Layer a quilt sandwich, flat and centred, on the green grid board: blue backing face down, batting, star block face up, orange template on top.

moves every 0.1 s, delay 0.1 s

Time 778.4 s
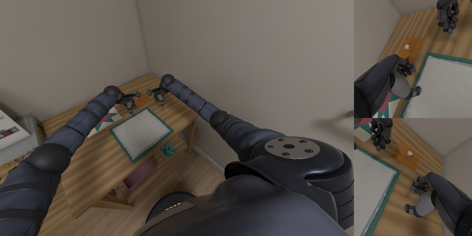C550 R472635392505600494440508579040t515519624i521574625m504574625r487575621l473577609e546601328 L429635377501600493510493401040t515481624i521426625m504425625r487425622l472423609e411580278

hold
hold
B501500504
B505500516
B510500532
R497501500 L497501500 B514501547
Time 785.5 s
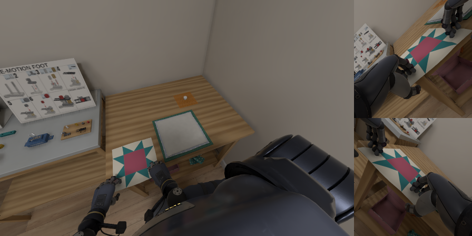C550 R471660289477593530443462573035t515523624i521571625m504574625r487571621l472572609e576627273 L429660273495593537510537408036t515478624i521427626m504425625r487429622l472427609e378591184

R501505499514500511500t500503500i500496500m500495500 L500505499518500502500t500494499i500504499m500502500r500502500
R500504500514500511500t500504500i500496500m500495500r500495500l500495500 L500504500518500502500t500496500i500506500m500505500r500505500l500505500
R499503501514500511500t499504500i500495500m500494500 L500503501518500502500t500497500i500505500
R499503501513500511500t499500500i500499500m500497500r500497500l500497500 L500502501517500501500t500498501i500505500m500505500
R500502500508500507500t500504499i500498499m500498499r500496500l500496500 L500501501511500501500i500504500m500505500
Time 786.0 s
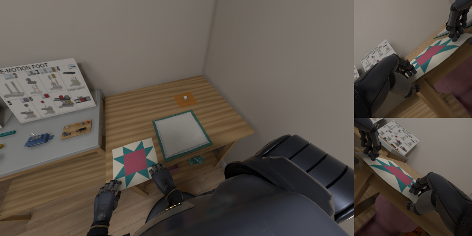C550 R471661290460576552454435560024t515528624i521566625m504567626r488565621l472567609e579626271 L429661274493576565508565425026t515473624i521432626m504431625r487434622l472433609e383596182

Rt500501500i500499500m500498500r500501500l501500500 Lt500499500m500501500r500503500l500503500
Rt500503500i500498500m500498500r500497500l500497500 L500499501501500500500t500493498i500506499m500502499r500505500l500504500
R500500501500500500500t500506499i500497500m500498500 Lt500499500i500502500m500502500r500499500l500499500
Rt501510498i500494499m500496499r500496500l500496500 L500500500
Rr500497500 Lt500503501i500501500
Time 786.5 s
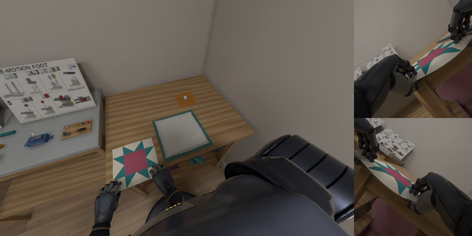C550 R471661290458573554455432558015t515535623i521563625m504565625r488561621l472563609e579626271 L430660274493573568508568427020t515470624i521435626m504435625r487435622l472434609e383597182

Rt500502499i500496499r500497500l500498500 Li500501499
Rt500498501i500498500l500498500
Rt499496501i500499500r500498500
Rt499496501m500499500
Rl500499500 Lm500501500
hold
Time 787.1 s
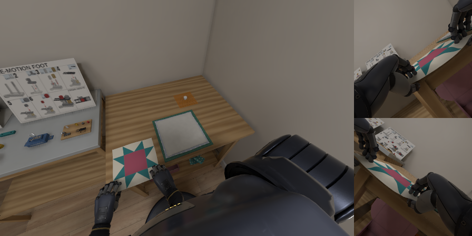C550 R471660290458573554455432558014t515533623i521562625m504563625r487559622l472559609e579626271 L430660274493573568508568427021t515471625i521435625m504435626r487434622l472433609e383597182

Rt500499501
R500501500t500502500i500498500m500498500 L500500501t500498499i500499500r500505500l501505500
R499499501t501507498i500496499m500497499 L500498502t500494499i500501500m500502499
R499497501t501509497i500494498m500496499r500498500l500499500 L500496503t500498500m500503500r500503500l500502500
R499496501t501507498 L499495502t500497500i500504500m500505500r500506500l500505500
R499496501 L500495501t500497500m500505500
R499496501r500499500 L500495501i500504500m500505500r500506500l500505500
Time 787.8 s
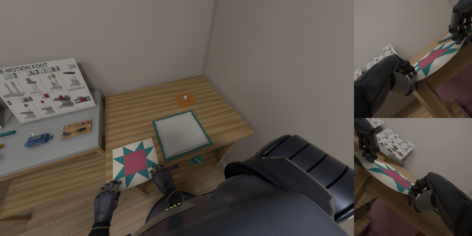C550 R470659290458573554455432558001t516542621i521556623m504559624r487557622l472558609e579626271 L429659275493573568508568427014t515467624i521437625m504439625r487441622l472439609e383596182

R499495500t500502500i500499500m500499500l500499500 L500496501t500497500i500504500m500505500r500506499l500505500
R499495500r500499500 L500496501t500497500i500504500m500505500r500506500l500505500
R499493501499500499500i500498500m500499500 L500494501499500500500t500497500i500504500m500505500r500506500l500505500
R499488504496500498500t500502499m500498500r500499500l500499500 L498489503495499499500t500497500i500504500m500505500r500505500l500505500
R498484510493501497500i499497500r500498500e499499506 L495483510492499497500t500497500i500504500m500505500l500505500
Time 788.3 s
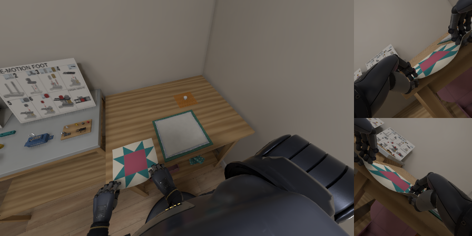C550 R470656291459575553454433559000t516543622i521556624m504558624r487555622l472557609e579626271 L429656276492574566508567426002t515462624i521443625m504447626r487451622l472447609e382594181

R494479519489503496500l500498500e493501509 L492479518490498495500t499496500i500505500m500506499
R491475527486504497500t500503500e487503511 L490475526488497494500i500505500
R488471531485504498500i500497499m500499500e481505515 L489472531487496492500t500495500i500506499m500504499
R488469533484504498500r500499500e475505519 L487469533486496491500t500497499i500507498
R488468534483504498500t501504499i500496499m500498500l500499500e469504523 L487468533485497491500t500493498i499505499
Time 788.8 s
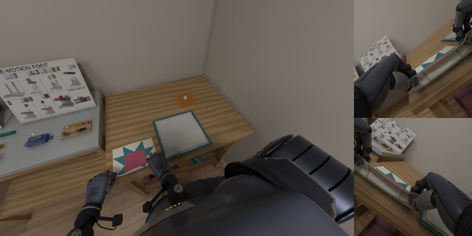C550 R466643303466587536455452575000t515543622i521556625m504556624r487554622l472555609e571628279 L425644288499587549519549415000t515462625i522447626m503451626r487453622l472451609e375588189

R487466534483504498500i500495499r500498500l500498500e465503527 L487466533486498491500t500488496i499507498m501505498
R487464534486503499500 L487464534489498491500t501484495i498508497
R487462533489502500500t501505498i500494498m500498499 L487462533491497493500i499508497m501505498
R488460532491502500500r500499500 L488461531493497494500e490483532
R489459531493502500500l500499500 L489460530495498495500m500505497
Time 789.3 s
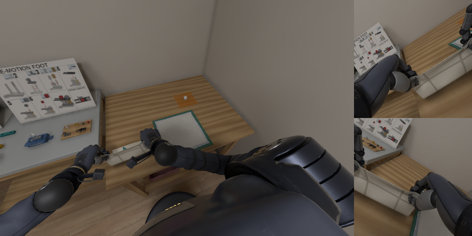C550 R459624320469594514459474588000t516543622i521555625m504555624r487552622l472553609e551627294 L418624305510595530529526408000t515461625i521448626m504452627r487453622l472451609e369580206

R489459530495502501500 L489460530496498496500
R490460531496503501500e469479535 L489460531497498496500
R492461532495503501500e477472542 L491460532497498497500
R499464535496502501500e485474536 L499464534497499497500
R511471538497501501500e496481525 L511471537498499497500
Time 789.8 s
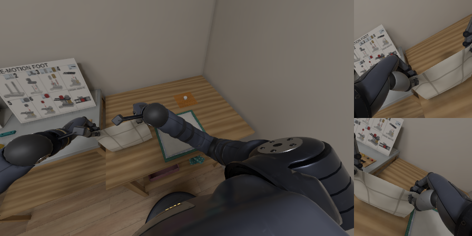C550 R454603337468595505464482592000t516543622i521555625m504555624r487551622l472552609e536616312 L413603322516596524533518407000t515461625i522447626m503452626r487453622l472451609e368573224

R523480539497501500500e511487517 L522480538499499498500
R532490537e524492511 L532490537
R538498535e533497506 L538497534500499500500
R540502533 L540501532
R540502533 L540502532
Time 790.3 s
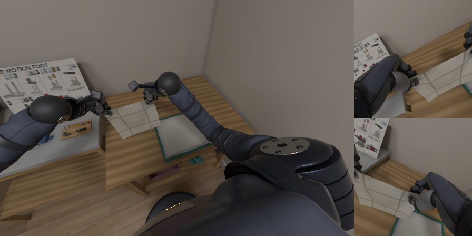C550 R469596357468595502465486592000t516543622i521555625m504555624r487551622l472552609e549612318 L428596341518596522535515407000t515461625i522447626m503452626r487453622l472451609e378574250

R540502533 L540502533
R540502533 L540502532e532498540
R540502532 L541502532e533496537
R540502532 L541502532e536497535
R540502532500499500500 L540502532e538497532
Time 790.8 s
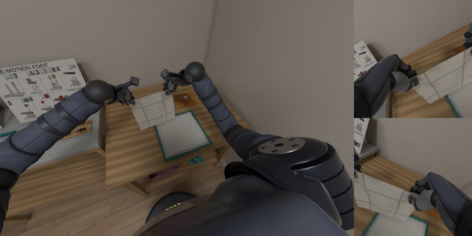C550 R491597375468595502465486592000t516543622i521555625m504555624r487551622l472552609e565609318 L450597359518596522535514407000t515461625i522447626m503452626r487453622l472451609e396573271

R539502531 L538501530501499500500
R535502528 L534501527
R529502524 L528501523
R522501518 L522501518e524493514
R514500512 L514501511e514491509
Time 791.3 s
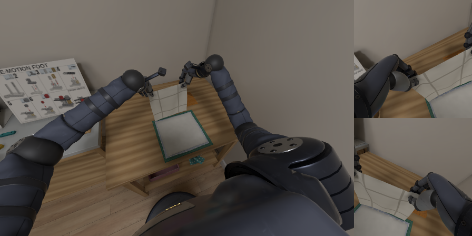C550 R509598390468595502464486592000t516543622i521555625m504555624r487551622l472552609e574605318 L468598374518596522536515408000t515461625i522447626m503452626r487453622l472451609e414571283

L505500504e505494504
hold
L499500500
R500500499 L500500500
hold
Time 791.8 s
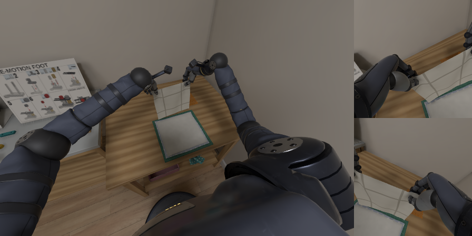C550 R512598392468595502464486592000t516543622i521555625m504555624r487551622l472552609e575605318 L471598376518596523536515408000t515461625i522447626m503452626r487453622l472451609e415569284

hold
hold
hold
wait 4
R503508491 L503508490
R507516481 L507516481
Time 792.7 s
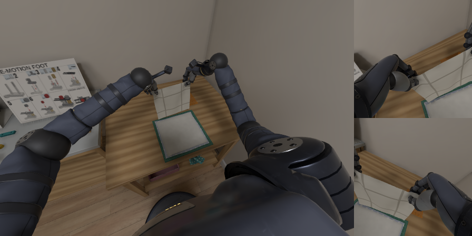C550 R512598391468595502464485592000t516543622i521555625m504555624r487551622l472552609e576606316 L471599375518596523536515408000t515461625i522447626m503452626r487453622l472451609e415570284

R510520476 L510520476
R511520475501500501500 L510520475
R511523473503500501500 L510523473502500501500
R511527471504500501500 L511526471504500502500e493517490
R512530469505500502500 L512530469505500503500
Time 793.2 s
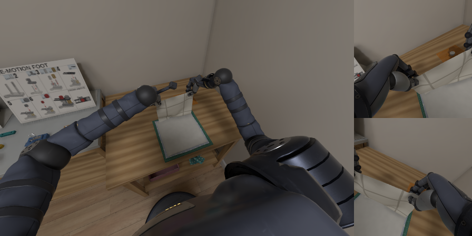C550 R517610378467594505464482592000t516543622i521555625m504555624r487551622l472552609e585614298 L476610362517595525536518408000t515461625i522447626m503452626r487453622l472451609e411580279

R512532467507500503500 L513532468507500503500
R513533467508500503500 L513533466508500503500
R513533467508500503500 L513533466508500503500e501524487
R513533467508500503500 L513534467507500503500
R513534468507500503500e503499436 L512534469507500503500
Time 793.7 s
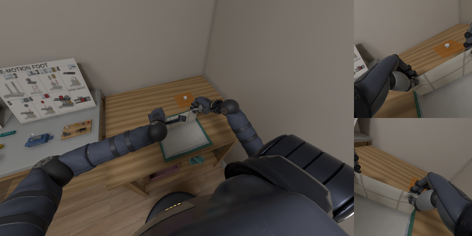C550 R524627361462591518466468588000t516543622i521555625m504555624r487551622l472552609e590621264 L483627345512592538535532412000t515461625i522447626m503452626r487453622l472451609e411593272

R511534472507500503500 L512533471507500503500
R510532475507500503500 L510532475507500503500
R508531478506500503500 L508531479506500502500e508518489
R507528481505500502500 L507529481506500502500e508515491
R507522484504500501500 L507522483504500502500
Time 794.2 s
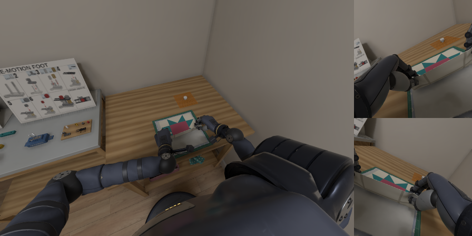C550 R529645347457585529468455583000t516543622i521555625m504555624r487551622l472552609e594615241 L488645331507586550533545417000t515461625i522447626m503452626r487453622l472451609e416604265

R507515486502500501500 L506515485502500501500
R506510486 L506509486
R505507486 L506507486
R503504491 L503503491
hold
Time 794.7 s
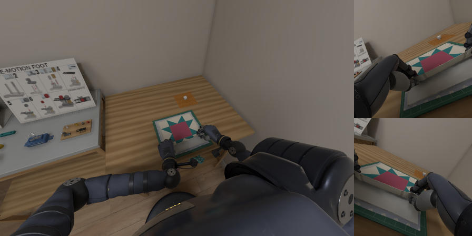C550 R532651340456584532468453582000t516543622i521555625m504555624r487551622l472552609e599608236 L491651324506585552532548418000t515461625i522447626m503452626r487453622l472451609e418609262

hold
L500501501
hold
hold
hold
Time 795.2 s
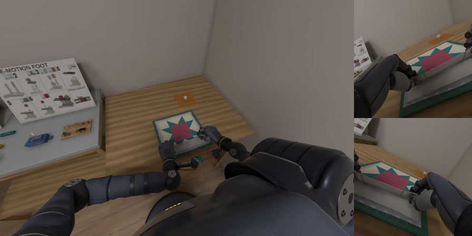C550 R532651339456584532468453582000t516543622i521555625m504555624r487551622l472552609e599608236 L491651323506585552532548418000t515461625i522447626m503452626r487453622l472451609e418609262

R500499499t500502499i499498499m500501500r500503500l500503500 L500499499t501489496i499506498m501501499r500497500l499497500
R500498499t500491501i500507500m500509501r499512501l499511501 Lt500502499i499494500m500489500r499488501l498487501
R501497498t500480502i500516501m500516501r500517500l500519501 L500497498t500516499i499483500m501482500r499478502l499476501
R501496496t500478502i500518501m500516501r500518500l500518500 L501496496t500520500i499481500m501480500r500478501
R503494492m500511500r501512499l501511499 L503494492i500484499m501486499r501488499l501489499e501499501
R505493487r500507500l501507499 L506493487m500491499r501492498l502493499e502500501
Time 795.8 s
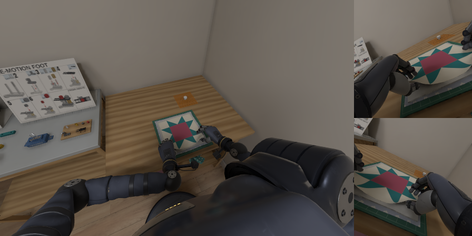C550 R533650338456584532468453582033t515523624i521571626m504571625r487570622l472572610e600606234 L492650322506585552532548418030t515476625i521431626m504432626r487430623l471428610e418609262

R507491481r500503500 L508490481
R508487479 L508487479r500497500e504509492
R505477486498499499500 L505478485497501499500e501508491
R501470497495498497500t500498500i500502500m500502500r500502500l500502500 L501470494494502499500
R496472516493498495500 L493470498493503500500
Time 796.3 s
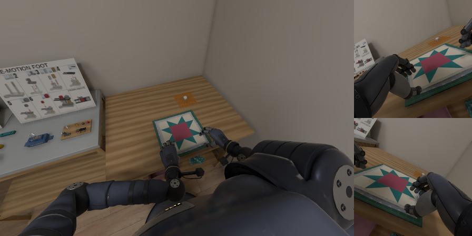C550 R536641330457585529467455583040t515519624i521574626m504575625r487575622l473577609e602600228 L495641314507586550532545417040t515481625i521425625m504426625r487425622l473423610e418611260

R493479534494499493500 L486475499493503501500
R490489546496501493500 L482485499494503502500
R489498551497502493500 L480494500496503502500e478487499
R488502553497502494500 L479498499497504503500
R488502553498502494500 L478498499498504503500
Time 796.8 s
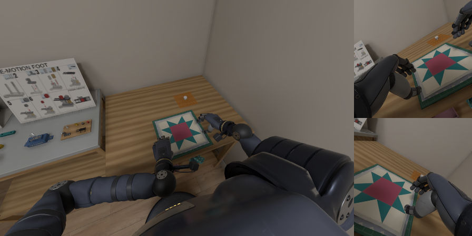C550 R532635351467592521462467587044t515518624i521576626m504576625r487576622l472579609e595617255 L487633312508591540526537411040t515481625i521425625m504426625r487425622l473423610e408605260

R488502553498502494500 L479498499498503503500
R488502553498502494500e479507559 L479498498498503503500
R487502553498502494500e477503556 L479498498497503503500
R487503553498502494500e476499554 L478498499497503503500
R487503553498502494500e474495551 L479499499498503503500
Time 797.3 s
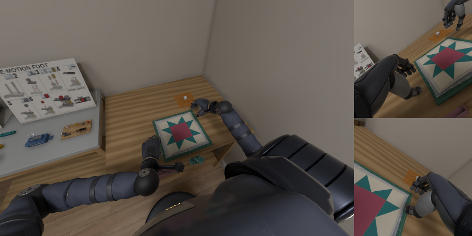C550 R526636380479596518463475589044t515518624i521576626m504576625r487576622l472579609e584620288 L475632311504593535518534408040t515481625i521425625m504426625r487425622l473423610e396599256

R487503553498502494500e471492549 L479498499498504504500
R488503553498502494500 L479498498498504504500
R487503553498502494500 L479498498498503503500
R487503553498502494500 L480498499498503503500e482484491
R487505550498502495500 L480498499498503503500
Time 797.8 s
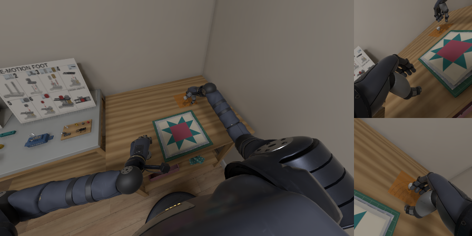C550 R520638409490599513464485592044t515518624i521576626m504576625r487576622l472579609e567612314 L464631311501595532510532406040t515481625i521425625m504426625r487425622l473423610e386591250

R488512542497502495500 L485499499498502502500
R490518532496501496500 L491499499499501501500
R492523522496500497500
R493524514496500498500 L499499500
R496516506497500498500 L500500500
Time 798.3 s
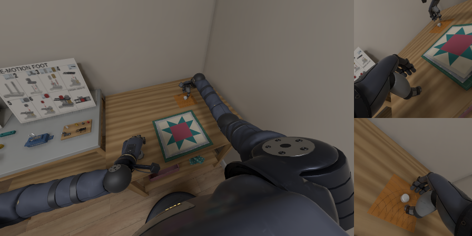C550 R516646427498600504465495594044t515518624i521576626m504576625r487576622l472579609e551601328 L458630310499595530506530405040t515481625i521425625m504426625r487425622l473423610e382588248

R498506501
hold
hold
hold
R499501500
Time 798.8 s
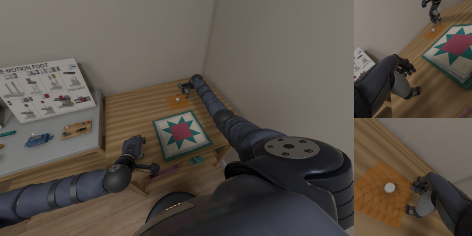C550 R515648428500600503465497594044t515518624i521576626m504576625r487576622l472579609e550600329 L458630310499595530506530405040t515481625i521425625m504426625r487425622l473423610e382588248

hold
hold
R495500497
R486500494
R477500492
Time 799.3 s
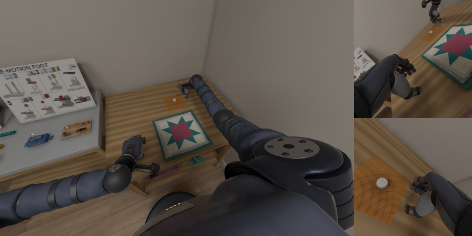C550 R514649427499600503465497594044t515518624i521576626m504576625r487576622l472579609e549601328 L458630310499595530506530405040t515481625i521425625m504426625r487425622l473423610e382588248

R472500490
R472500489
R472500489
R475499491
R478499492
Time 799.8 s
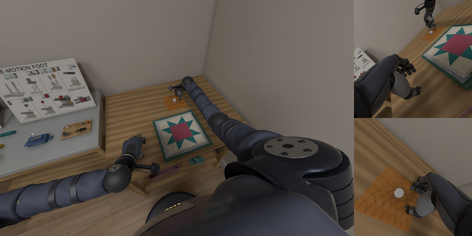C550 R499649422499600503465497594044t515518624i521576626m504576625r487576622l472579609e543603326 L458630310499595530506530405040t515481625i521425625m504426625r487425622l473423610e382588248

R486499495
R494500498
hold
hold
R500507500
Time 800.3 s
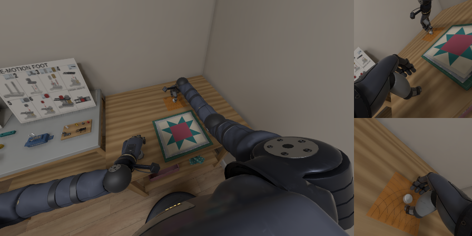C550 R494649420500600503465497594044t515518624i521576626m504576625r487576622l472579609e541604326 L458630310499595530506530405040t515481625i521425625m504426625r487425622l473423610e382588248

R499515499t500501500i500499500r500499500l500498500
R499517499t500505499i500497499m500499500
R500513500t500503500i500496500m500497500r500497500l500498500
R500508500t500502500i500498500m500499500l500497500
R499505500t500504500i500497500m500499500l500498500
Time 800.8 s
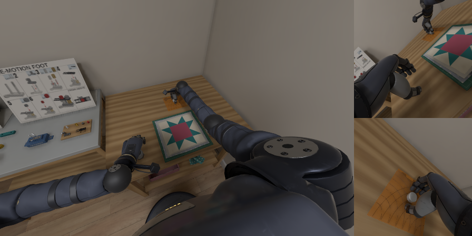C550 R494655420500600503465497594038t515521624i521573625m504575625r487574622l472577609e539604325 L458630310499595530506530405040t515481625i521425625m504426625r487425622l473423610e382588247

Rt500501500i500499500
R500500500t500504500i500497500m500498500
Rt500498500i500501500
Rt500503500i500495500m500495500r500494500l500495500
Rt500503500i500495500
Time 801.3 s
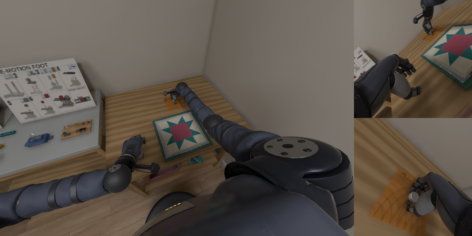C550 R494656420499600503465497594034t515523624i521571625m504573625r487573622l472575609e539604325 L458630310499595530506530405040t515481625i521425625m504426625r487425622l473423610e382588248

Ri500495500m500495500r500494500l500495500
Rt500503500i500495500m500496500r500494500l500495500
Rt499503500i500495500m500496500r500494500l500495500
Ri500494500m500495500r500494500l500494500
Rt500498500i500499499m500495500r500494500l500494500
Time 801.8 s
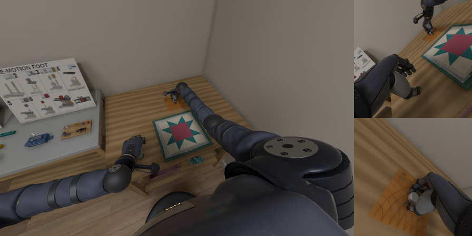C550 R494656420499600503465497594022t515527624i521563626m504566625r487562622l472566609e539604325 L458630310499595530506530405040t515481625i521425625m504426625r487425622l473423610e382588248

Rt500503499i500498499m501500500r500497500
Rt501507498i500498499
hold
Rt500505499m500499499
Rt500502500i500498500m500497499
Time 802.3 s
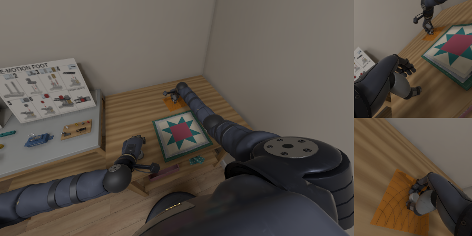C550 R494656420500600503465497594019t516530623i521561625m504566626r487559622l472561609e539604325 L458630310499595530506530405040t515481625i521425625m504426625r487425622l473423610e382588247

hold
Rt500503500m500496499r500499500l500499500
Ri500498500
R500498500t500504500l500498500
R500497500t500504499r500499500
R500493500
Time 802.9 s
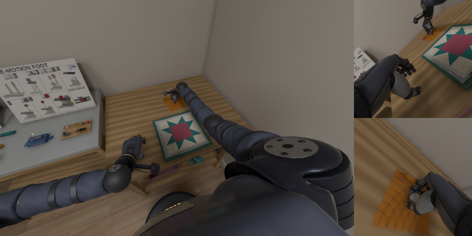C550 R494656420500600503465497594018t516530624i521559625m504565625r487558622l472559609e539604325 L458630310499595530506530405040t515481625i521425625m504426625r487425622l473423610e382588248

R500489500t500505499i500498500m500495499r500498500l501499500
R500484498
R501478495
R503479484
R506488467
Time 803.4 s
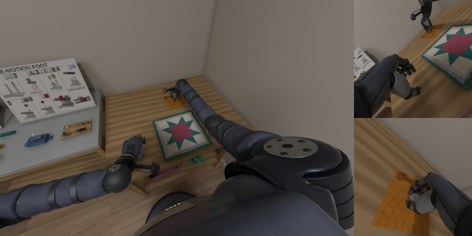C550 R494648419499600503465497594016t516530624i521558626m504564626r487556622l473558609e543606324 L458630310499595530506530405040t515481625i521425625m504426625r487425622l473423610e382588247

R507497453499499500500
R508499448 L500499500500500501500
R508499448499500500500
R508500447 L500500500
R508500447t499506499i500497499r500499500l500499500
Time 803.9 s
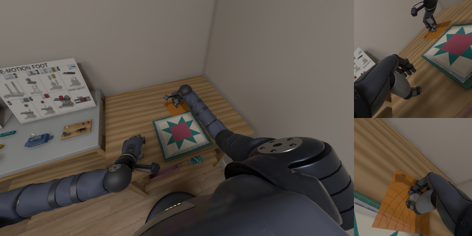C550 R498646393499600503465497594015t516531624i521558626m504564626r487556622l473558609e557620307 L458630310498595530506530405040t515481625i521425625m504426625r487425622l473423610e382588248

R508500447
R508500448
R508500448498500500500
R507500449
R507500452
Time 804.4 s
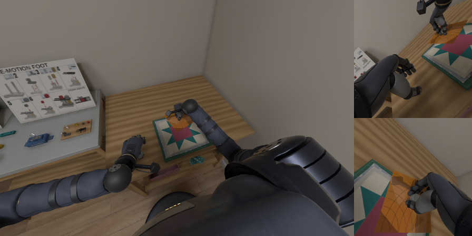C550 R502645365499600502465498594013t516531624i521556625m504564626r487555622l473557609e568626289 L458630310498595530506530405040t515481625i521425625m504426625r487425622l473423610e383588248

R505504463499500499500
R503513478
R501515490 L500500500
R500509497t498505499m500495499r500498499l500499500
hold
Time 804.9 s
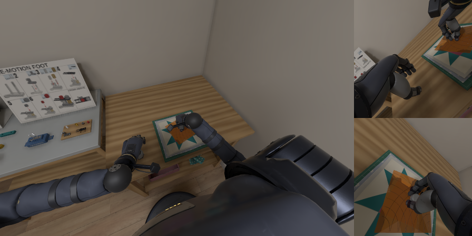C550 R504650351500600501465499594013t516531624i521556625m504564626r487555622l473557609e572627280 L458630310498595530506530405040t515481625i521425625m504426625r487425622l473423610e383588248

hold
hold
R498501499500507500500
R496504499500514500500
R494505499500517500500
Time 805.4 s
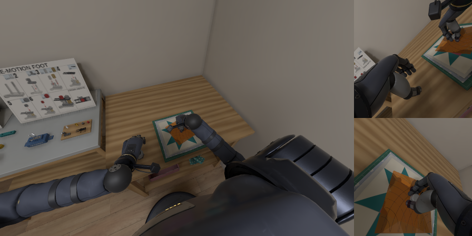C550 R503650351500600501472499596013t516531625i521555625m504563626r487555622l473556609e568629278 L458630310498595530506530405040t515481625i521425625m504426625r487425622l473423610e382588248

R495504500500516500500
R497505500500510500500t497506498m500496498
R499506500t498504498i499500500m500497498r501499500
Rt499501500i499500500m500499500r500499500
Rt500499500i500501500m500501500r500501500l500501500
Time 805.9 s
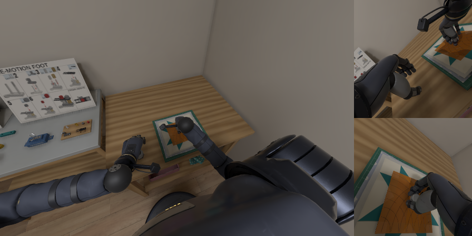C550 R502653351500600501490499599014t515531624i521555625m503563626r487555622l473556609e562631276 L458630310498595530506530405040t515481625i521425625m504426625r487425622l473423610e383588248

Rt500498500i501502500m500502500r500502500l500503500
Rt500497500i501504500m500504500r500504500l500504500
Rt500496500i500505500m500504500r500504500l500505500
Rt500490500i500515501m500510500r500514499l500516500
Rt500492500i500514501
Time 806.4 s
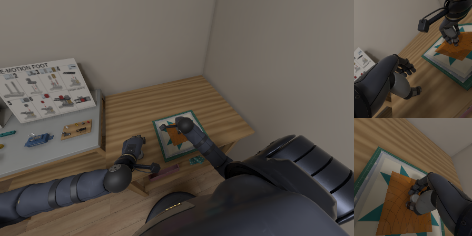C550 R502653351500600501490499599024t515526625i521561625m503568626r487560622l473562609e562631276 L458630310498595530506530405040t515481625i521425625m504426625r487425622l473423610e383588248

Ri500510500m501505499r501510500l500512500
Ri500504500r500506500
Rr500504500
hold
R500498500t500498500i500502500m500502500r500503500l500502500
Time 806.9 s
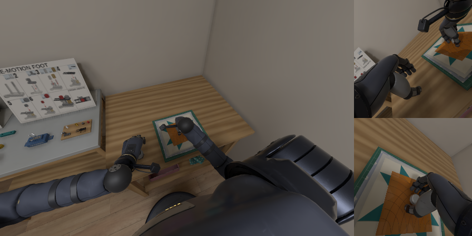C550 R502653351500600501490499599041t515519625i521574626m504575625r487574621l472577610e562631276 L458630310498595530506530405040t515481625i521425625m504426625r487425622l473423610e383588248

R500488500
R501477500501500500500e499498509
R503471499502500500500e501498511
R507471498502499500500t500497500i500504500m500503500r500503500l500504500
R519475498503496500500
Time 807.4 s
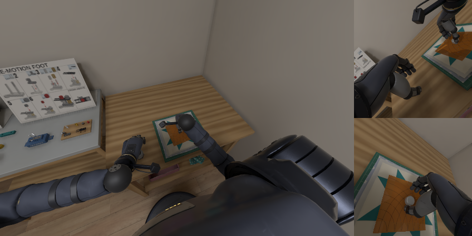C550 R503643351500600503490497599045t515517625i521576626m504577625r487577621l472578610e562630280 L458630310498595530506530405040t515481625i521425625m504426625r487425622l473423610e383588248

R532481498504494501500
R542486497506492501500
R548489496507491501500
R550490495507491502500
R549491495506491502500
